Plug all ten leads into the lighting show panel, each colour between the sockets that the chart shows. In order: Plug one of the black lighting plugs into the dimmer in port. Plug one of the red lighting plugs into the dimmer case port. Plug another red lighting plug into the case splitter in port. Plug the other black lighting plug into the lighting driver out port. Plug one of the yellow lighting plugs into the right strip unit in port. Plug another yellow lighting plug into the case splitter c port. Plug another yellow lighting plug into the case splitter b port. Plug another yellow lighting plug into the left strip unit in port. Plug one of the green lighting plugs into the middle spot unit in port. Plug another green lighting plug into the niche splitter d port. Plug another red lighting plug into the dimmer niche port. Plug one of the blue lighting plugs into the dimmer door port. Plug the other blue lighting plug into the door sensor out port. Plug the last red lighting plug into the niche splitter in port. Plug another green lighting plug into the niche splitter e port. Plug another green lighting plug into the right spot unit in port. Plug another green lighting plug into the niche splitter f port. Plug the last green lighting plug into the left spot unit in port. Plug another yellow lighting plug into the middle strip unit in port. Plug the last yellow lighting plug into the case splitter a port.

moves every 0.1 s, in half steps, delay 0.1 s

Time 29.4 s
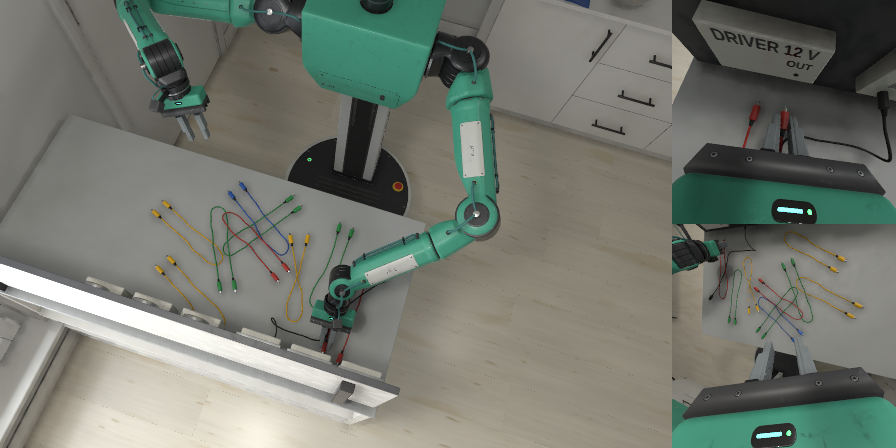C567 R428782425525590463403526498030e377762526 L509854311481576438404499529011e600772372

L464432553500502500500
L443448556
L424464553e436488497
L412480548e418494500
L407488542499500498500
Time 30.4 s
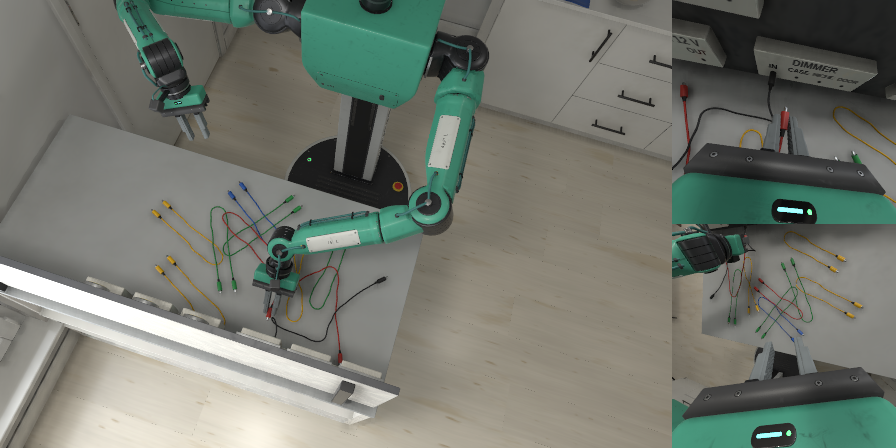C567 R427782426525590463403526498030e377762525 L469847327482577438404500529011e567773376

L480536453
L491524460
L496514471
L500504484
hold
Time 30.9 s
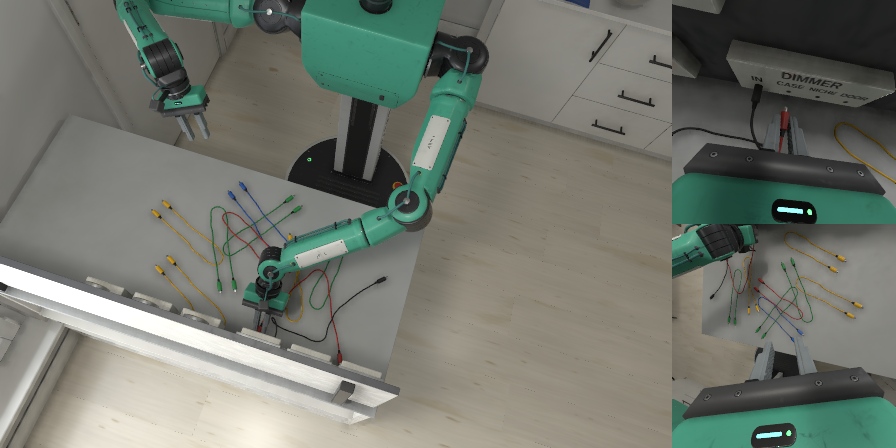C567 R428782425525590463403526498030e377762525 L465853318481576438404500529011e560778380

hold
hold
hold
L495500491
L487504482
L489502488
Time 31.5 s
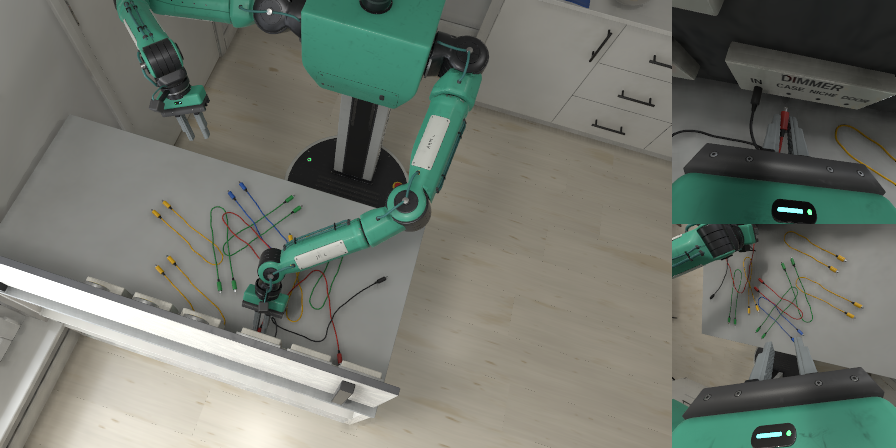C567 R428782426525590463403526498030e377762526 L464854316481576438404500529011e557780381

L497498497
hold
hold
L505486496
L506478492
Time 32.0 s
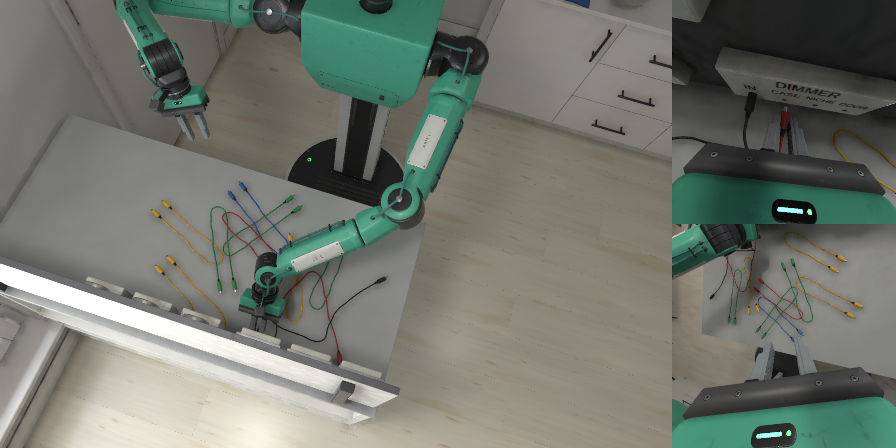C567 R428782426525590463403526498030e377762526 L463854315481576438404500529011e556780382

L504482489501500502500e493488501
L502492487
L499496487
L498496489
L498496489
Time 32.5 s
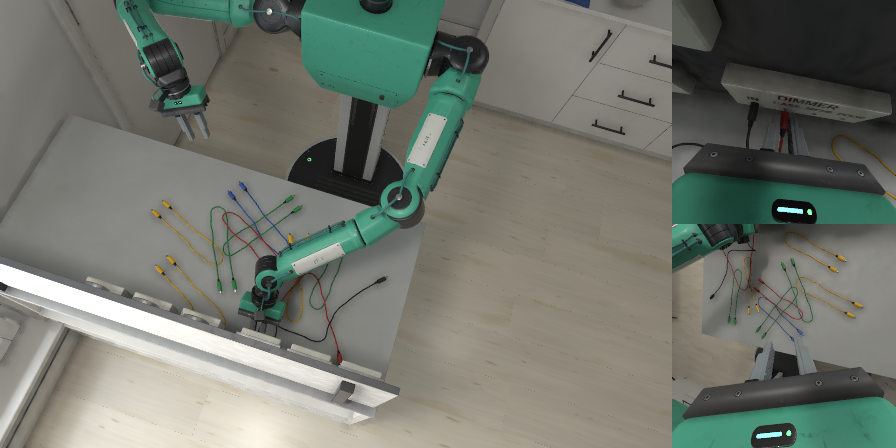C567 R428782426525590463403526498030e377762526 L463851312481577439404500529012e554778382

L498496489
hold
hold
hold
hold
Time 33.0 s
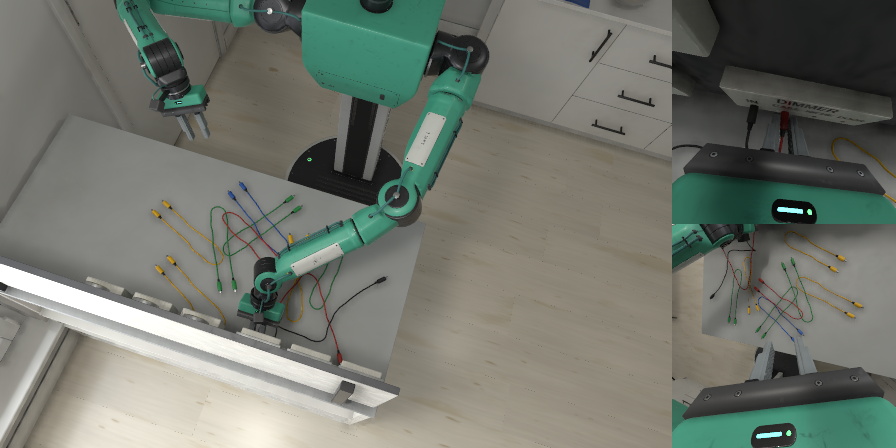C567 R428782426525590463403526498030e377762525 L463851311481577439404500529012e554778382

L499496493
L499496490
hold
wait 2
L500496497
R504500499 L503496503500500500515
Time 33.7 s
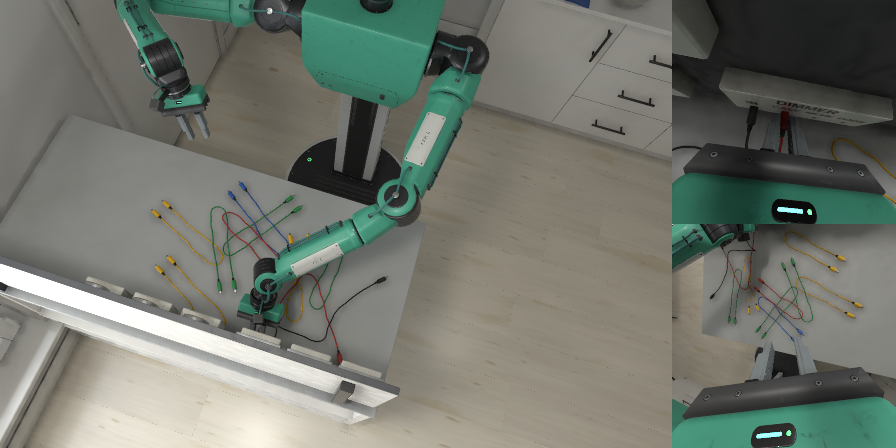C567 R428782426525590463403526498030e377762525 L463851311481577439404500529012e553779382

R515506487
R526512472497498503500 L504496507500500500506
R538518456495498504500 L510494523
R547524445495498504500 L517490541
R557528434495498504500 L526486560
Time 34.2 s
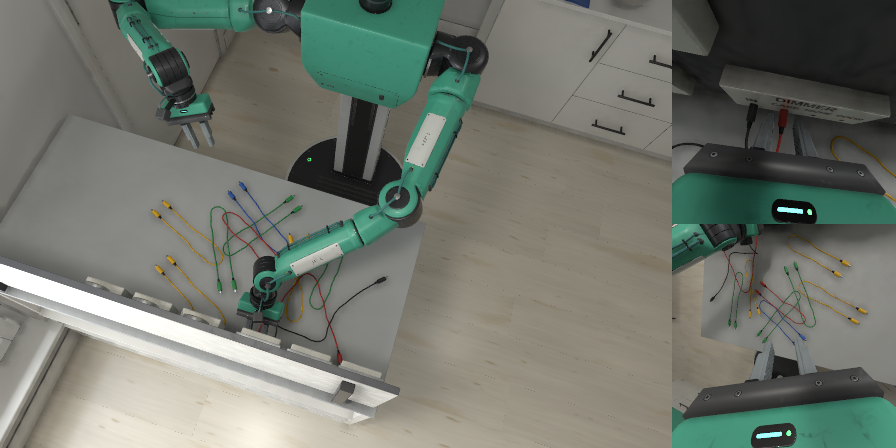C567 R432785419524589462403525497030e376772514 L463851313482578440404500529028e555778381

R561532427494498505500 L534480574500502500503e554476476
R563534426494498505500 L546472579501504502500e564470473
R563536426494498505500 L559466582503506500500e575470474
R563534426491496505500 L573460574504508499500e585466476
R561534425491496505500 L584456562507510499500
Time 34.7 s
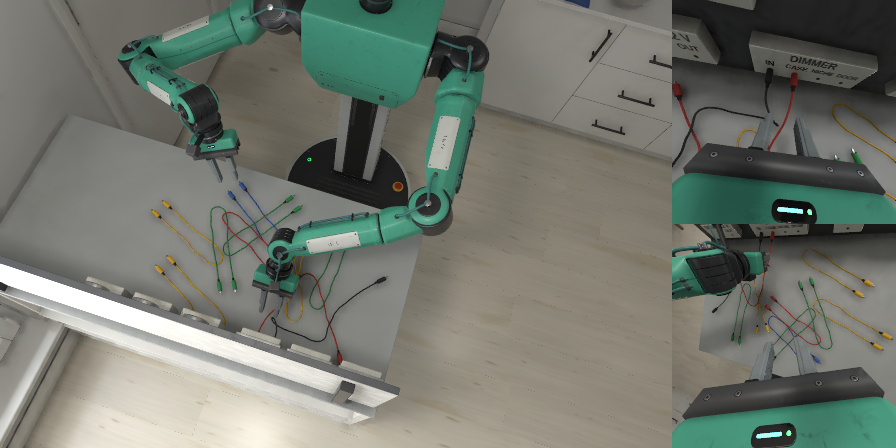C567 R449795398521588458402520494030e385791481 L475844334479578441405499533031e578769373

R561536425494498505500 L591454545507512499500
R563536423494498505500 L593452536507512499500
R561534425493498504500 L596452530509514498500e605456498
R560534426493496504500 L595452526509514498500e606458505
R559536424491496505500 L596450527509514498500e608460511
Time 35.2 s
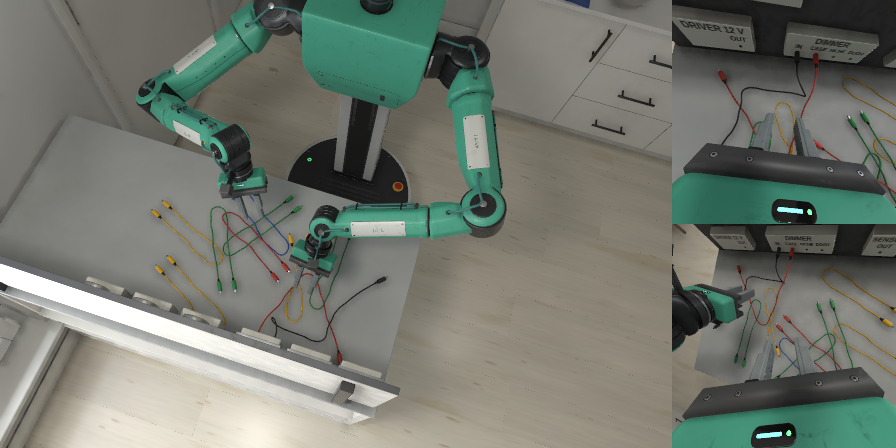C567 R465805377519586453402516490030e399799460 L499831345473581449410497543031e607758372

R559536424491498505500 L596452527509514498500e608460520
R559536424493498504500 L596452524507516499500
R559534424493496504500 L595450523507516499500
R560538423493496504500 L598452526509516498500
R559534424493498504500 L595450526507514496500
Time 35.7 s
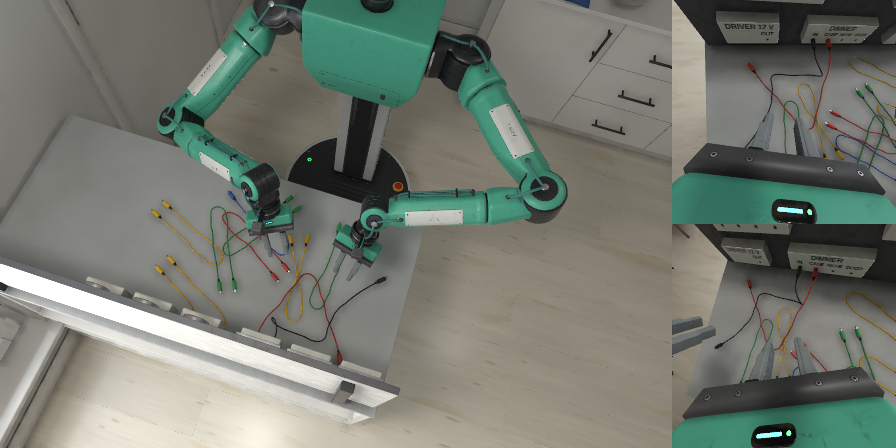C567 R482816355517584449402511485030e415803445 L525819351467585458417495555031e637749380

R557536426493498504500 L595450526507514496500e597472556
R556536424491496502500 L593450527509516498500e597472564
R556534424491496502500 L593450527509516498500
R556534424491498502500 L595450526507516496500
R556536424493498504500e571492456 L595450526507516496500
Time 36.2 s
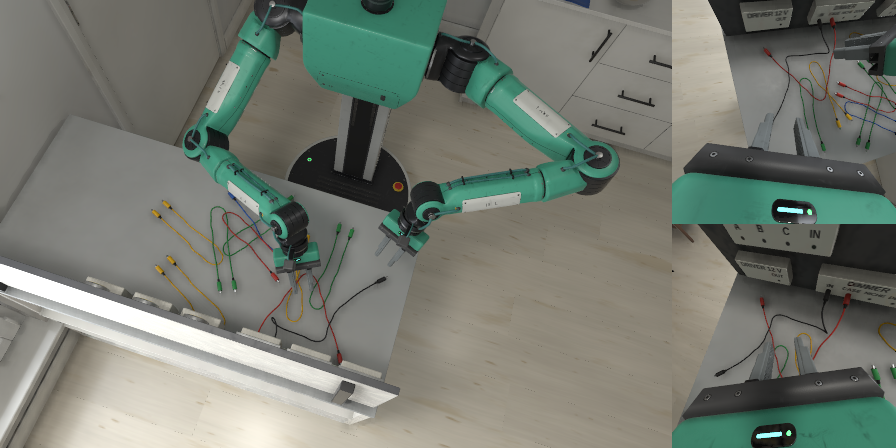C567 R497825336516582445402507482030e429805434 L548807357464588467424494565031e658745395

R554538423493496504500e574486456 L593448527507516496500
R553538424491496502500 L590450527507516496500
R553540427491496502500 L588452524507516496500
R548544431491498502500 L578458522505514496500
R544548438491498502500 L565462520505510496500
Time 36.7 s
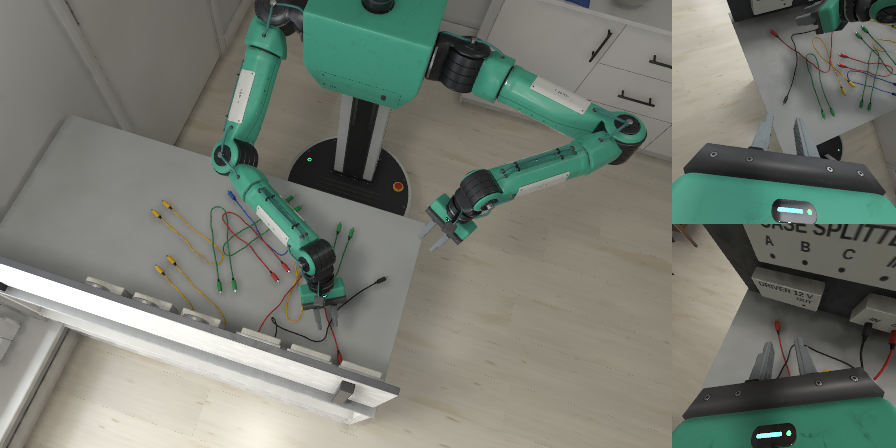C567 R515836314515579440402502478030e455802422 L576793364463590478435492576031e680748420

R530552455 L547472514505508496500
R517554471496498501500 L532478509503506497500
R504548486 L517488507
R496536498
R494518502
